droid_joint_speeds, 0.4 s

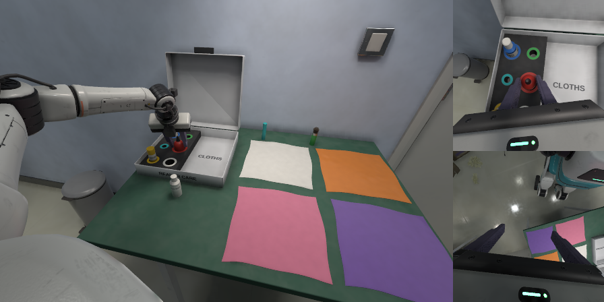R joints -10 146 44 79 146 -114 31, 345 -274 473, 0 0 -100, 0 100 0, 128. L joints 108 72 -122 80 -104 58 54, 539 605 58, 34 30 -89, 65 -76 0, 41. Torso joints 311. Base. Head 38 36. Camera 139 54 496, 64 50 -59, 61 -79 0

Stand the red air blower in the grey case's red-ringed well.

[0.00, 0.00, 0.00, 0.00, 0.00, 0.00, 0.00, 0.00, 0.00, 0.01, 0.00, 0.00, 0.00, 0.00, 0.00, 0.56, 0.000, 0.000, 0.000, 0.000, 0.00, 0.00]
